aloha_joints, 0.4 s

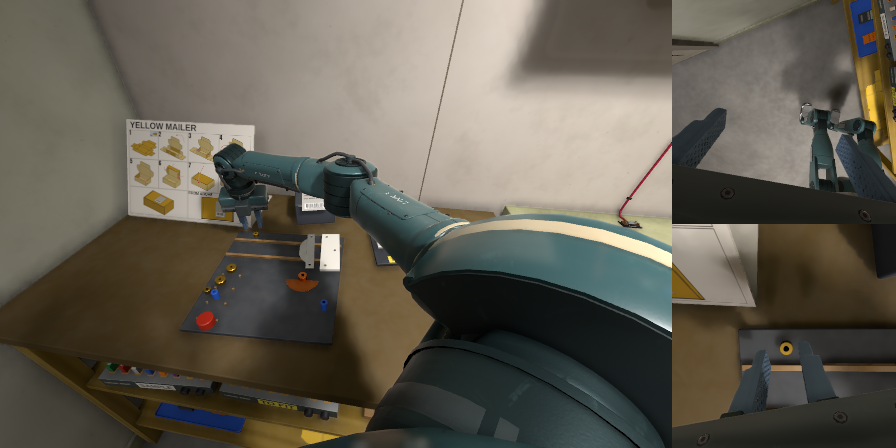R joints 80 29 -82 42 -108 79 55, 654 -348 57, 15 -14 -98, -66 -75 0, 29. L joints -14 126 26 89 125 -98 14, 402 420 359, 0 0 -100, 0 -100 0, 110. Torso joints 377. Base. Head -48 37. Camera 87 -65 499, 53 -59 -60, -74 -67 0
[-0.237, 2.198, 0.452, 1.545, 2.181, -1.718, 0.240, 1.00, 1.396, 0.513, -1.431, 0.735, -1.888, 1.374, 0.963, 0.27, 0.377, 0.000, 0.000, 0.000, -0.838, 0.645]

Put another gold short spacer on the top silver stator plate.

[-0.238, 2.198, 0.452, 1.545, 2.181, -1.718, 0.240, 1.00, 1.381, 0.513, -1.432, 0.732, -1.890, 1.357, 0.965, 0.27, 0.377, 0.000, 0.000, 0.001, -0.838, 0.645]
